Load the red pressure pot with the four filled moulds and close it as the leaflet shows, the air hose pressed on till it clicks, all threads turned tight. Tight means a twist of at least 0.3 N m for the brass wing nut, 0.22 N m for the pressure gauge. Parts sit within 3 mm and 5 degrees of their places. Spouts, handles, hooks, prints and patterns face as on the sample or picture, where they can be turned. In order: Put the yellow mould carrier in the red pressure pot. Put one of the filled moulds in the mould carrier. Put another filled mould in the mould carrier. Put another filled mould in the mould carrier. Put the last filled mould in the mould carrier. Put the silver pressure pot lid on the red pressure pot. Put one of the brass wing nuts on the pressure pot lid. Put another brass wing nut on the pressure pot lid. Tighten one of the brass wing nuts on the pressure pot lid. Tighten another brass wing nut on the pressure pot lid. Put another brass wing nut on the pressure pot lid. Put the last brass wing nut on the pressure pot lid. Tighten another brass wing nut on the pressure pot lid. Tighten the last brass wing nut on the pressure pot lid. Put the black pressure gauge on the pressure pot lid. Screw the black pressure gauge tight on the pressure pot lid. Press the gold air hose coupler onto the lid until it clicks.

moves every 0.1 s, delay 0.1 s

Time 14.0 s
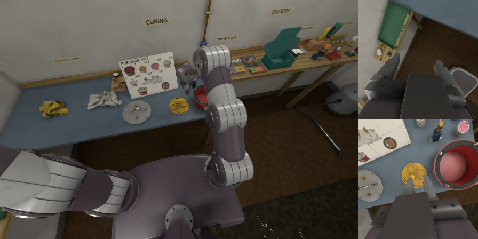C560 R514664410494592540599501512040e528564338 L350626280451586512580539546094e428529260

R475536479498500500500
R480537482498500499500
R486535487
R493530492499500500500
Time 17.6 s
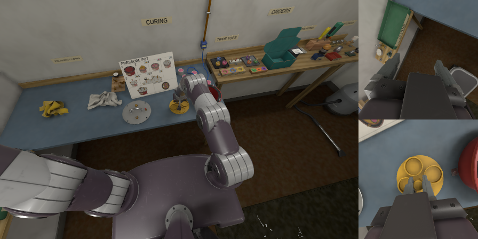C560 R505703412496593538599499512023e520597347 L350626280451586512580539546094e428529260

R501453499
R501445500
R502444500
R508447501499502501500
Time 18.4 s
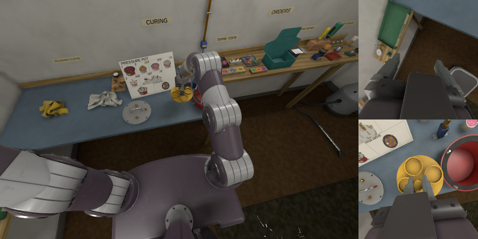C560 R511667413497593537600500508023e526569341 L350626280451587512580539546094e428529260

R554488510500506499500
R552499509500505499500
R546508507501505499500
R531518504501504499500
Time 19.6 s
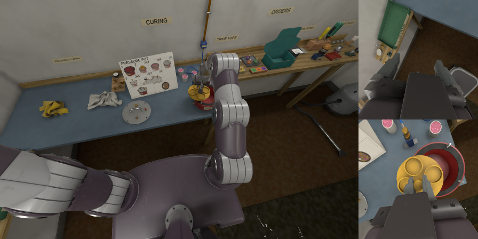C560 R541672419502593537600499496023e541573345 L350626280451586512580539546094e428529260

R500499499
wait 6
R509499500
R518500502
R528500503501499501500
R533501504
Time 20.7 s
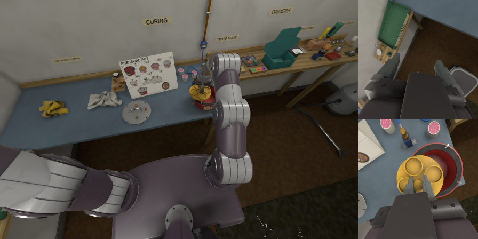C560 R544672419502593537600499496023e543574345 L350626280451586512580539546094e428529260

R533504504501499500500
R528509503
R517514501
R507519499
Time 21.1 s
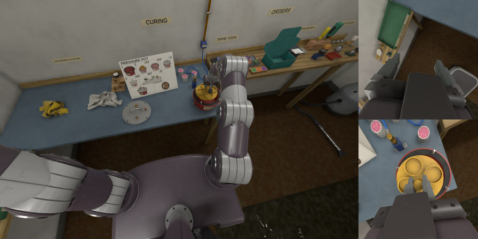C560 R556674421501592538600500498023e551577346 L350626280451586512580539546094e428529260

R502522499
R500524499
R500526499
R500527499
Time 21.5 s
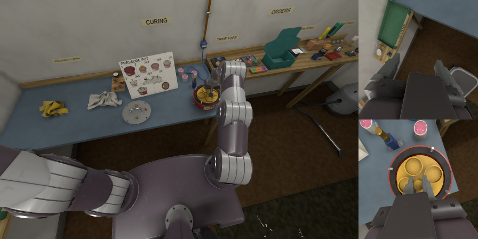C560 R558684421501593538600500498023e552584348 L350626280451586512580539546094e428529260

R501527499
R500525499
R500522498
R500519498
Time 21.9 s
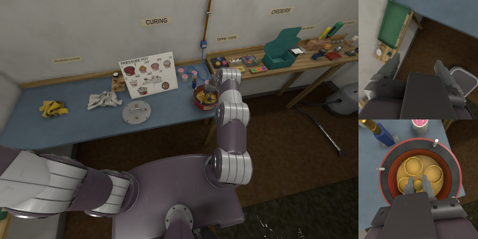C560 R558696421501592538600500498023e552594350 L350626280451586512580539546094e428529260

R500514499
R500510499
R500504499
hold
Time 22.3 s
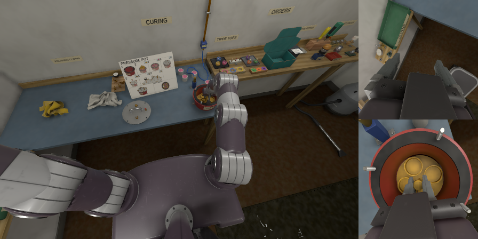C560 R558703422501592538600500497023e552600351 L350626280451586512580539546094e428529260

hold
hold
R501502499500500500527
hold
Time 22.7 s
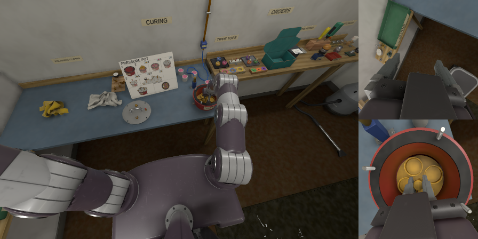C560 R558703422501592538600500498023e552600351 L350626280451586512580539546094e428529261

hold
hold
hold
hold
R500491499
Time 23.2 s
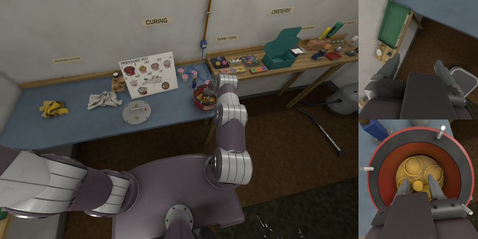C560 R558703421501592538600500498050e552601351 L350626280451586512580539546094e428529260

R500481499
R500469499
R501463499500501501500
R501466499499505502500
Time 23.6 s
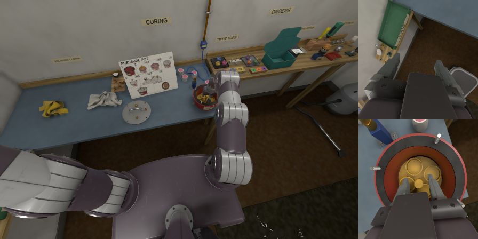C560 R558697421501592538600500498050e552595350 L350626280451586512580539546094e428529260

R501474497498509504500
R502481496497513506500
R504484493497516506500
R506485492497518506500
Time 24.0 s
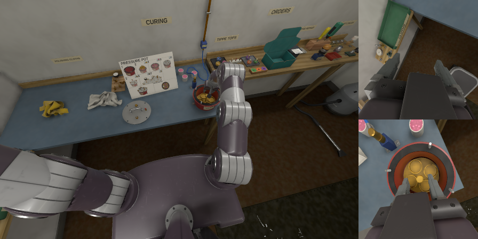C560 R559685421501593536599505486050e552585349 L350626280451586512580539546094e428529260

R507486490497518506500
R508488488497518506500
R508489487497518506516
R508491486497518506500
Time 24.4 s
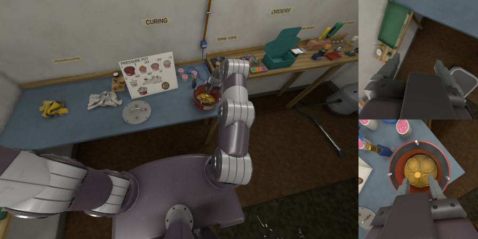C560 R561680417502595532591512460050e553580347 L350626280451586512580539546094e428529260

R509492486497518505504
R509492486497518505500
R509492486497518505500
R509493485497519505500
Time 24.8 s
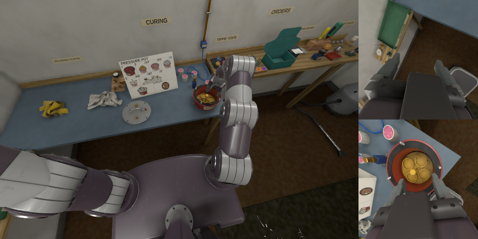C560 R565676411502596528576517437070e555575344 L350626280451586512580539546094e428529260

R509494485497519504500
R510493486497518504500
R510494485497518504500
R510494485497518504500
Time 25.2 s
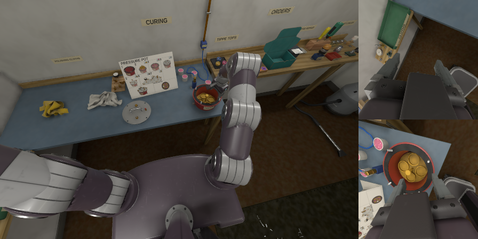C560 R568674405503597524555518419070e557571342 L350626280451586512580539546094e428529260

R510494485497519504500
R511495486497519504500
R511495486497519503500
R510496485497518503500
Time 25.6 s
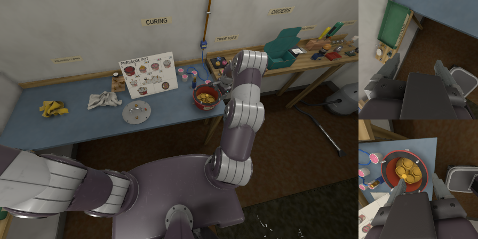C560 R572672400503598519530517406070e559568340 L350626280451586512580539546094e428529260

R510495485497518503500
R510495486498518503500
R509496487498517502500
R508496489498514502500
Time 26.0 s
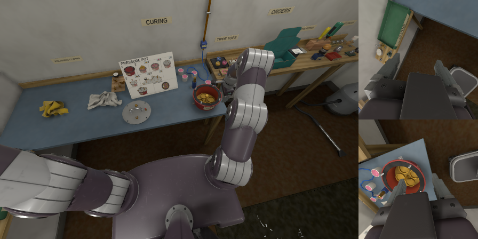C560 R576670394503599514503514401070e561565338 L350626280451586512580539546094e428529260

R506497491498511501500
R504498494499507501500
R503499496499504501500
hold
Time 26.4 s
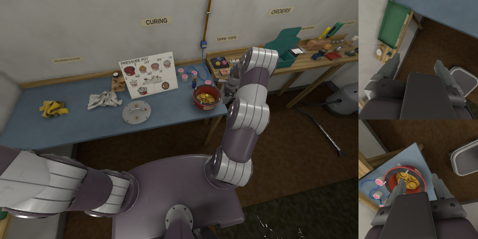C560 R579669391503599512486512402070e563564337 L350626280451586512580539546094e428529261

R501499498
hold
hold
hold
B504502500
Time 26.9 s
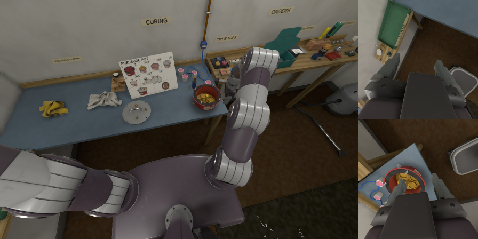C560 R579669390503599511485511402070e563564336 L350626280451586512580539546094e428529261

B510504500
B519508500
R498500502 B527511500
B534514500
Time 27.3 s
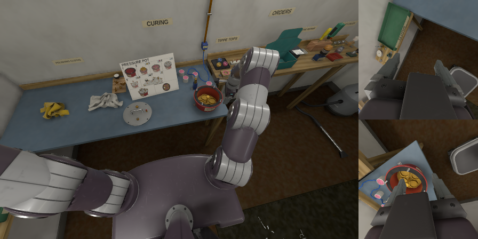C560 R579669391502599511485512402070e563564337 L350626281451586513580539546094e428529261

B540517500
B546520501
B552522501
B557523500
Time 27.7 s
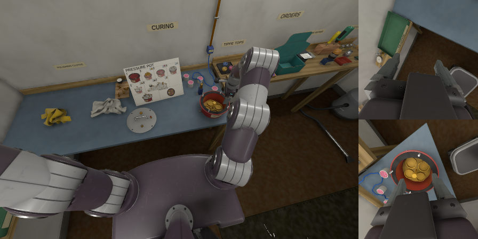C560 R579669390503599511485511402070e564564334 L350626280451586512580539546094e429529259

B561525500
B564527500
B567528501
B568528500
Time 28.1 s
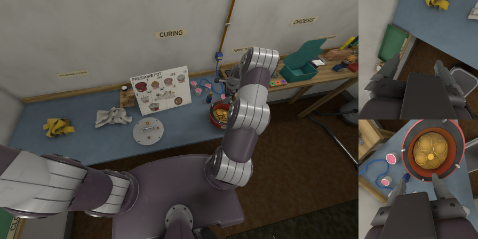C560 R579669390503599511485511402070e565564333 L350626280451586512580539546094e430529257

B568529500
B568529500
B566528501
B564526501
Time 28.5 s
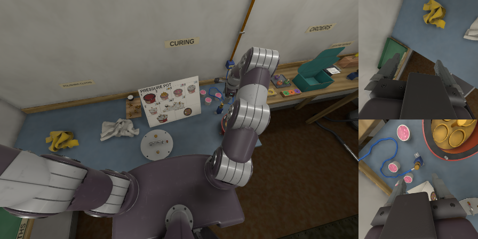C560 R579669390503599511485511402070e565564333 L350626280451586512580539546094e430529257

B561525500
B557524500
B551522500
B546519500
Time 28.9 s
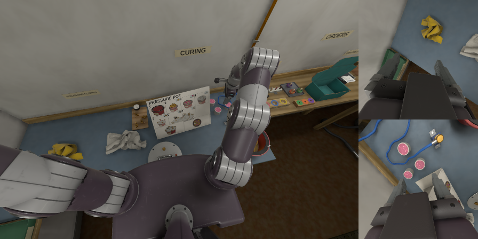C560 R579669390503599511485511402070e565564333 L350626280451586512580539546094e430529257

B540516500
B533514501
B526511501
B518507500
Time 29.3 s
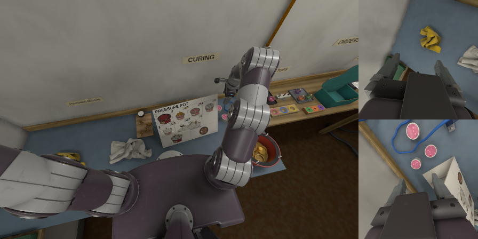C560 R579669389503599511485511402070e564563334 L350626280451586512580539546094e429529258

B510504500
hold
hold
hold
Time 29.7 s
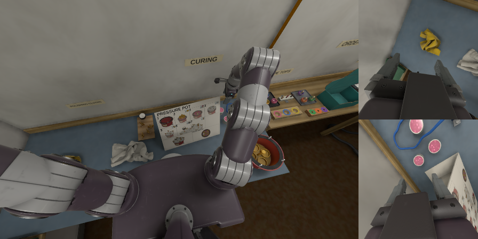C560 R579669389503599511485511402070e563563336 L350626280451586512580539546094e428529260

hold
hold
hold
hold
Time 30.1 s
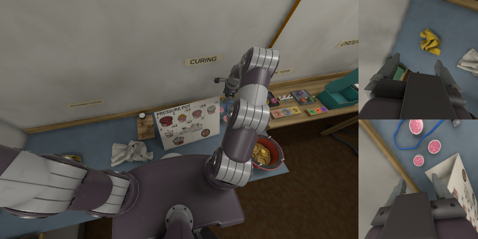C560 R579669390503599511485511402070e563564336 L350626280451586512580539546094e428529260

hold
R504506500499500500500
R508516503498500500500
R512531506497500501500
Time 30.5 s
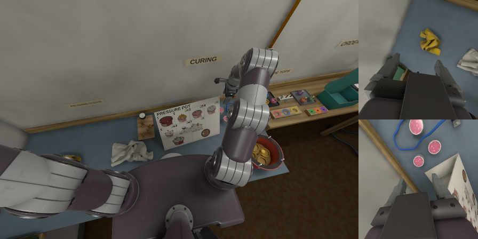C560 R580671391503599510485510402070e563565337 L350626280451586512580539546094e428529261

R512542506496500501500
R502546500495500501500
R491544494495500501500
R489537492497500501500
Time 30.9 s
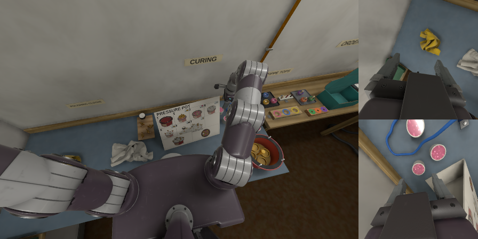C560 R582688392501600503485503401070e567580343 L350626280451586512580539546094e427529260

R492531494498501501500
R497521497
R499513499500500500500
R500505499
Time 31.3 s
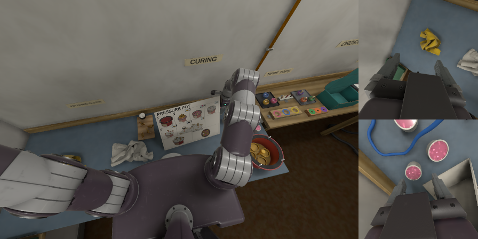C560 R580700390500600500484500401070e566590346 L350626280451586512580539546094e428529260

R500501499
hold
hold
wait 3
R502500501500502500500
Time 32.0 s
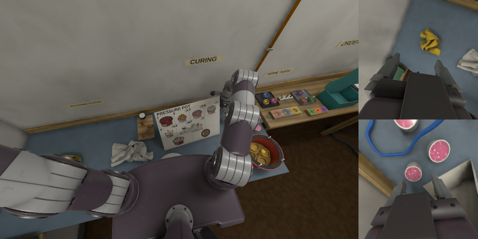C560 R580701390500600500484500401070e566591347 L350626280451586512580539546094e428529260

R504500503500505500500
R506501505500507500500
R507502505500508500500
R506510504501507500500
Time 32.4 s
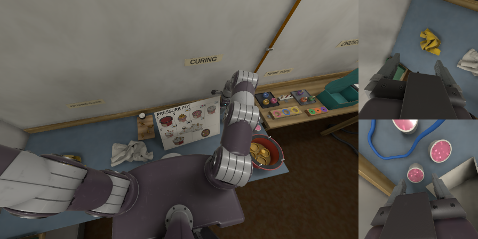C560 R581701392500600500477500403070e567593347 L350626280451586512580539546094e428529260

R503517502501504500500
R501522500500502500500
R500520500
R500515499
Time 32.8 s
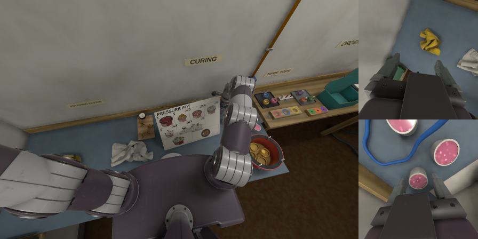C560 R583709393500600500471500404070e568600348 L350626280451586512580539546094e428529260

R500509499
hold
hold
hold
